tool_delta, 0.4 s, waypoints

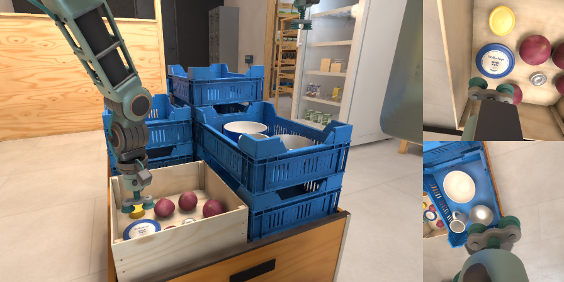R 273 -78 788, 0 100 0, 92 0 39, 40. L -185 348 492, 0 100 -1, 95 1 31, 40. Camera 816, 0 33 94, 100 1 0

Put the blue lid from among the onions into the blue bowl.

R500500500 L509502575500501500500
